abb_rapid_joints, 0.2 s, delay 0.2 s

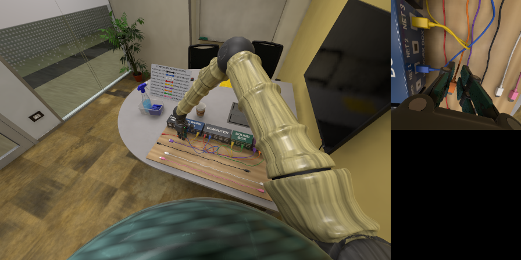R joints 105 0 24 83 -48 -32 -2, 789 -18 73, 1 0 -100, -78 63 -1, 16. Torso joints 792. Camera 127 -11 888, 65 -10 -75, -15 -99 0
MoveAbsJ [105.3,0.3,24.1,83.1,-48.2,-32.2,-1.7], vmax, fine, tool0;
g_MoveTo 15.9;
Set_torso [791.7];

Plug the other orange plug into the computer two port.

MoveAbsJ [110.2,0.0,18.5,88.9,-40.3,-28.1,19.0], vmax, fine, tool0;
g_MoveTo 0.4;
